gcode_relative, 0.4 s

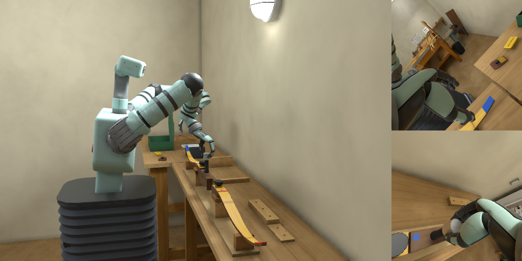R 414 -24 190, -1 0 -100, 67 -74 -1, 22, tips 12 22 104, 19 56 105, 4 57 105. L 409 476 217, 1 0 -100, 100 -1 1, 58, tips 13 -4 105, 17 -74 105, 3 -75 106. Base. Camera 88 -1505 583, 18 97 -18, 98 -19 -1

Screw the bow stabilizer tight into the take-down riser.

T1 G91 G1 X0.1 Y-1.5 Z-0.1 A0.0 B-0.4 C-47.3 S7.2
T1 M100 (thumb) 0.2 2.0 -1.0
T1 M100 (index) 0.0 -1.6 -0.5
T1 M100 (middle) -0.1 -1.2 -0.4
T2 G91 G1 X0.0 Y0.0 Z0.0 A0.0 B0.0 C0.0 S58.4
